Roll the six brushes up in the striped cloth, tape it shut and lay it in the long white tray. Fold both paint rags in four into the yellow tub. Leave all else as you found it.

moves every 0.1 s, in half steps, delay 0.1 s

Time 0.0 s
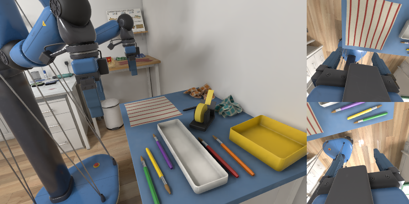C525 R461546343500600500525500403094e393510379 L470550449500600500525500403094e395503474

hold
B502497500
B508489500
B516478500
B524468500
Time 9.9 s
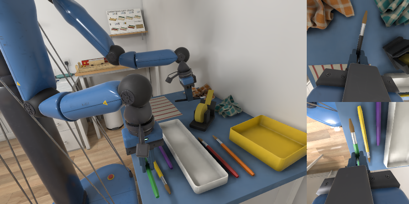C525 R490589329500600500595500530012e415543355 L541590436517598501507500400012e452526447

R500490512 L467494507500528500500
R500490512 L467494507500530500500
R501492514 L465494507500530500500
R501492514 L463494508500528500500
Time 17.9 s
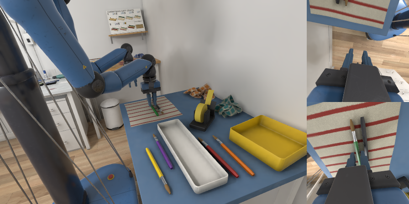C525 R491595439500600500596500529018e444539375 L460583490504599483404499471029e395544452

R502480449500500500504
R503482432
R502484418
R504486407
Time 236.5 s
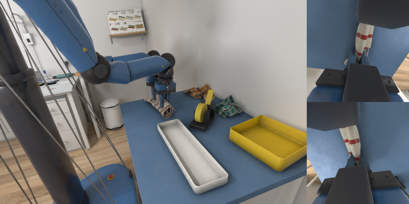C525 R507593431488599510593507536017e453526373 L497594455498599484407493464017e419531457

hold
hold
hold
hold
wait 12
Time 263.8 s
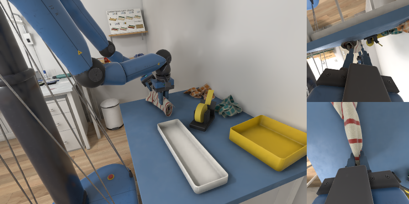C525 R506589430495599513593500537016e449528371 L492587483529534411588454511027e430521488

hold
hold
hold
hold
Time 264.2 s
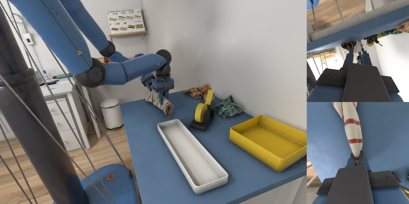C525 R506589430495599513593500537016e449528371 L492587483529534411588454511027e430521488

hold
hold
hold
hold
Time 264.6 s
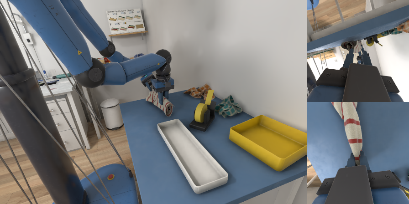C525 R506589430495599513593500537016e449528371 L492587483529534411588454511027e430521488

hold
hold
hold
hold
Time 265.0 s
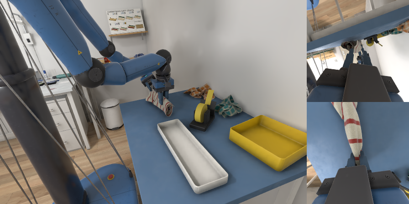C525 R506589430495599513593500537016e449528371 L492587483529534411588454511027e430521488

hold
hold
hold
hold
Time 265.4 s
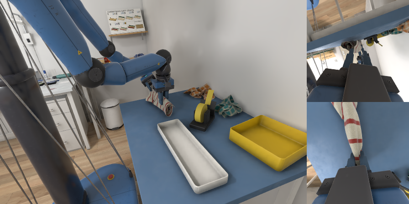C525 R506589430495599513593500537016e449528371 L492587483529534411588454511027e430521488

hold
hold
hold
R498490500 L503500493500498498500
R498484500 L504502489501498494497
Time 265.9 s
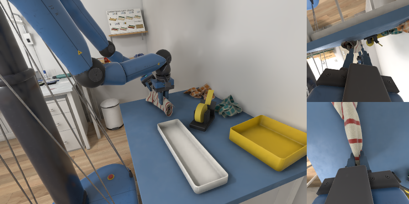C525 R506589430495599513593500537016e449528371 L493587483530534411588454512027e430521488

R500482500 L503504487502498491500
R500482500 L506504489502498491500
R500482500 L506504489502498491500
R500482500 L505504487502500491496
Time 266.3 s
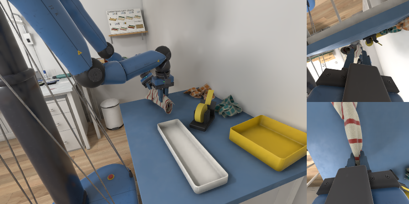C525 R506585431495599513593500537016e449528371 L494588480533533412585448512024e429522486

R500482500 L505504487502500491500
R500484500 L506502489500498492500
R500490500
hold
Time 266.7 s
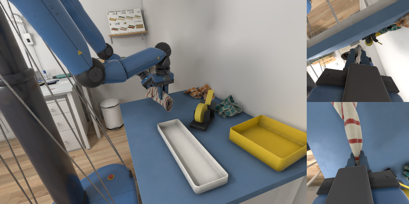C525 R506582431495599513593500537016e449528371 L495589478536532412581443512020e428523484

hold
hold
hold
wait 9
L503500495
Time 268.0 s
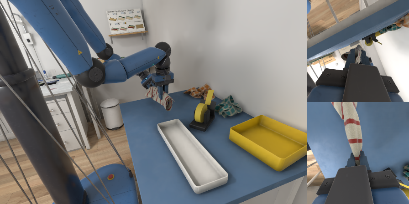C525 R506582431495599513593500537016e449528371 L495589478536532412581443512020e428523484

L508500490
L510498488
L507498486
L505500485
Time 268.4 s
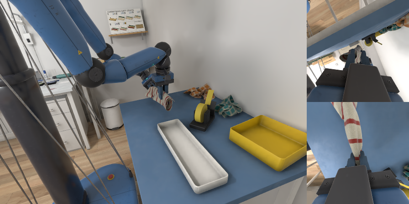C525 R506582431495599513593500537016e449528371 L497589476536532412581443512020e428524483

L505502485
L505504485
L507504482
L507504482
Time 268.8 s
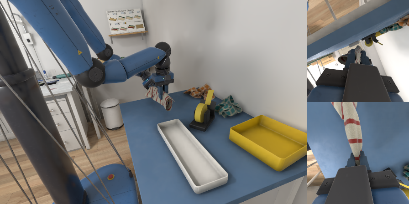C525 R506582431495599513593500537016e449528371 L498590472536532412581443512020e428524481

L505504483
L502502489
hold
hold
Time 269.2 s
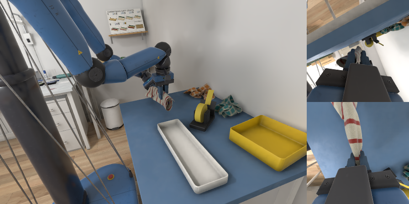C525 R506582431495599513593500537016e449528371 L499591469536532412581443512020e428525480

hold
hold
L500500500502500500480
hold
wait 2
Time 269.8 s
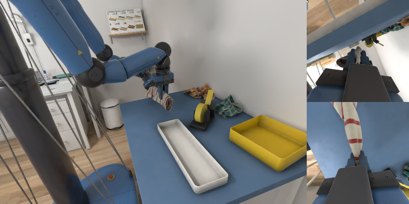C525 R506582431495599513593500537016e449528371 L499591469536533413581443512020e428525479

hold
hold
hold
hold
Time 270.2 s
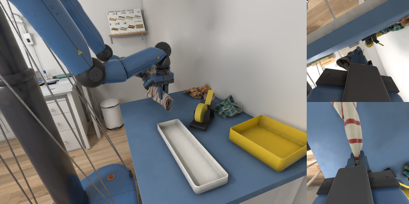C525 R506582431495599513593500537016e449528371 L499591469536533413581443512002e428525479

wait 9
R498502500 L500498500503502493500
R498506500 L500498500506504489500
R500508498 L500500498506506489500
R500510498 L500500498508506488500
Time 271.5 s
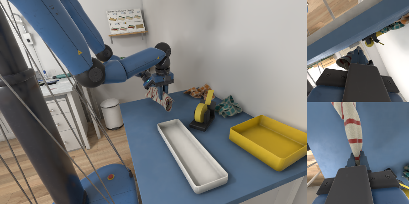C525 R506582431495599513593500537016e449528371 L499590469536533413579439509002e428525479

R500510500 L500498500507506486500
R500508500 L498498500507506486500
R500506500 L498498500507506486500
R500508500 L498500500508506488500
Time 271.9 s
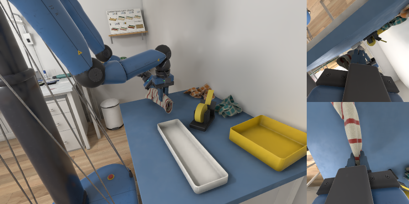C525 R506585431495599513593500537016e449528371 L499590469535534413573431502002e427525478

R500508500 L500500500508506488500
R500508500 L500498500507506486500
R500508500 L500498500507506486500
R498508500 L500498500508506488500
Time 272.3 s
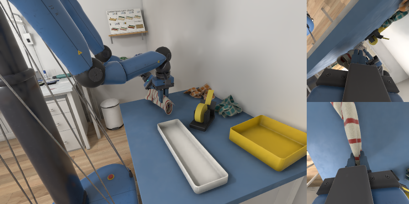C525 R506587431495599513593500537016e449528371 L499590469535536413566425495002e426526478

R498508500 L500498500506506489500
R500508500 L500500498505506487500
R500508500 L500500498507506486500
R500508500 L500498500508506488500
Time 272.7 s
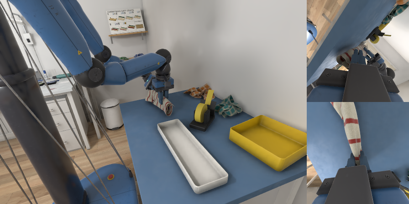C525 R506589431495599513593500537016e449528371 L499590469534537414558419488002e426526477

R500508498 L500498500508506488500
R500508498 L500500500507506486500
R500508500 L498500498507506486500
R500508500 L498500500507506486500
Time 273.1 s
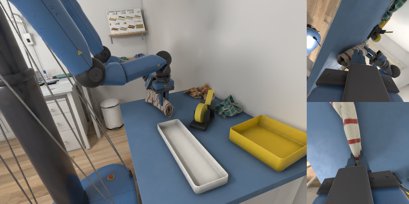C525 R506591430495599513593500537016e449528371 L499590469534539414549415480002e425526476

R500506500 L500498500508506488500
R500508500 L502498500508506488500
R500508500 L500498500505506487500
R498510498 L500498500505506487500
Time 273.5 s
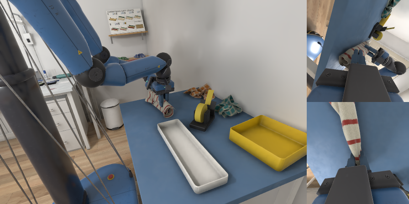C525 R506593431495599513593500537016e449528371 L499590469534541415539412473002e425527476

R498510498 L500500500508506488500
R498510500 L500500500508504488500
R498510498 L500498500505502493500
R498508498
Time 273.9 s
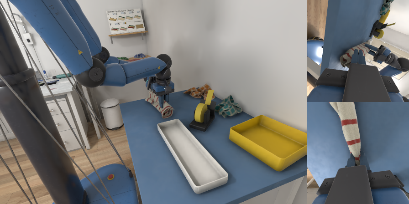C525 R506594431495599513593500537016e449528371 L499590469534542416529410467002e424527475

L500500500
hold
R500500500500500500500
hold
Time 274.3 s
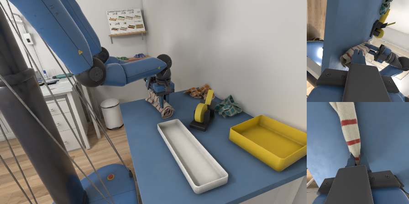C525 R506594431495599513593500537016e449528371 L499590469535542416529410466002e423527475

hold
hold
R500498500
hold
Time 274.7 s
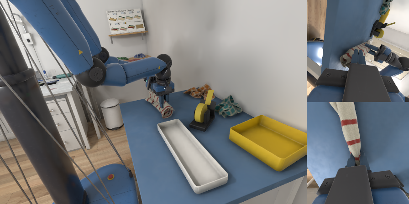C525 R506594431495599513593500537016e449528371 L499590469535542416529410466002e423527475

hold
hold
hold
R500498500
